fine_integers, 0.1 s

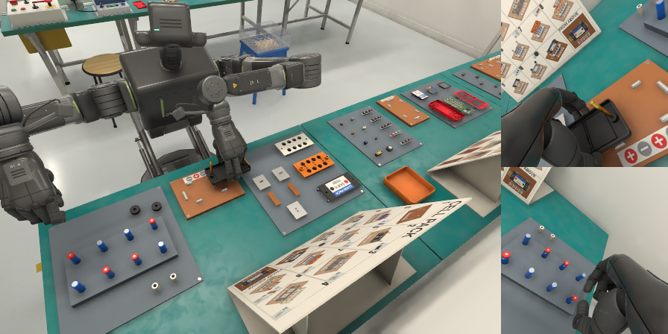R 524 -382 147, 0 0 -100, 100 0 0, 4, tips 18 33 106, 18 61 108, 6 43 74, -10 41 66, -21 39 59. L 496 7 46, -1 0 -100, -100 0 1, 57, tips 15 -10 124, 24 -82 125, 6 -83 125, -10 -41 57, -22 -41 52. Base. Camera 960 -217 639, -55 37 -75, 50 86 5
52402,-38181,14696,-22199,-22190,-39,438,1761,3296,10587,1793,6121,10798,621,4347,7433,-975,4058,6595,-2128,3907,5947,49637,676,4631,22228,-22174,-117,5693,1523,-1050,12429,2416,-8231,12516,646,-8255,12506,-1020,-4122,5704,-2168,-4100,5219,0,0,0

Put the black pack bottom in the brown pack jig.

52408,-38173,14722,-22195,-22196,-50,465,1759,3275,10598,1812,6132,10763,562,4351,7387,-979,4067,6601,-2139,3918,5914,50095,-3676,4265,22217,-22177,-38,4223,1623,-2944,12226,2345,-7285,12443,616,-7293,12326,-1027,-4177,5652,-2157,-4184,5046,13,-8,-2
